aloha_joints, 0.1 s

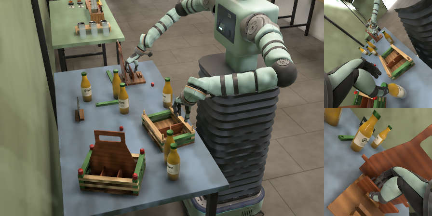R joints 16 69 -46 90 51 -33 47, 434 -432 63, 1 0 -100, 100 2 1, 19, tips 12 24 104, 18 55 105, 4 55 106. L joints 31 83 -40 100 137 -69 -45, 402 348 243, 0 0 -100, -27 96 0, 34, tips 13 -16 105, 18 -62 106, 4 -63 106. Torso joints 377. Base. Camera 802 1418 1019, -24 -81 -54, -96 29 -1
[0.539, 1.453, -0.692, 1.743, 2.388, -1.211, -0.785, 0.42, 0.013, -0.016, 0.105, 0.018, -0.062, 0.106, 0.004, -0.063, 0.106, 0.286, 1.210, -0.797, 1.568, 0.889, -0.568, 0.817, 0.23, 0.012, 0.024, 0.104, 0.018, 0.055, 0.105, 0.004, 0.055, 0.106, 0.377, 0.000, 0.000, 0.000]

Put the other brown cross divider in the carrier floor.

[0.539, 1.453, -0.692, 1.743, 2.388, -1.211, -0.785, 0.43, 0.012, -0.016, 0.105, 0.018, -0.062, 0.106, 0.004, -0.063, 0.106, 0.285, 1.209, -0.796, 1.566, 0.888, -0.566, 0.816, 0.20, 0.012, 0.026, 0.104, 0.018, 0.053, 0.105, 0.003, 0.051, 0.105, 0.377, 0.000, 0.000, 0.000]
